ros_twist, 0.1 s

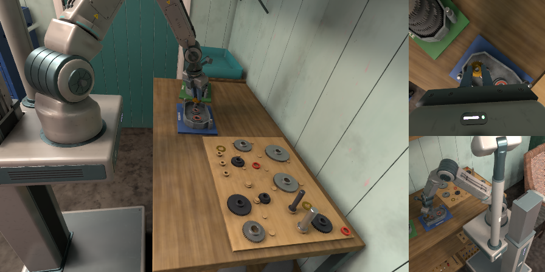R 481 339 869, 24 19 -95, 62 -78 0, 20. Base. Camera 262 -574 1341, 24 77 -59, 97 -19 15

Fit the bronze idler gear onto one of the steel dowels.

twist: {linear: {x: -0.003, y: 0.007, z: -0.003}, angular: {x: 0.03, y: 0.01, z: 0.01}}
gripper: {position: 0.000}
cmd_vel: {linear: {x: 0.000, y: 0.000}, angular: {z: 0.00}}
